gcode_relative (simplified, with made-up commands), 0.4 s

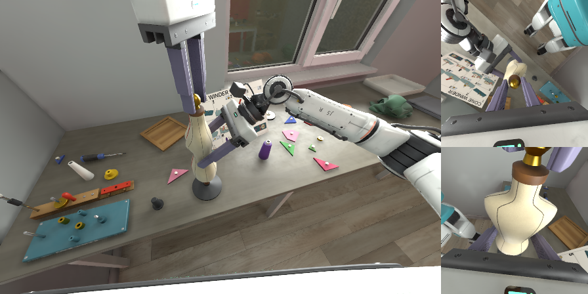R 433 37 1011, -13 75 -64, 99 17 0, 86. L 434 32 1178, 0 0 -100, -89 46 0, 37. Base. Camera 148 -5 1352, 66 -4 -75, -6 -100 0

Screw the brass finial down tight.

T1 G91 G1 X0.0 Y0.0 Z0.0 A0.0 B0.0 C0.0 S75.8
T2 G91 G1 X-0.7 Y-0.1 Z0.3 A0.1 B0.2 C45.4 S36.8
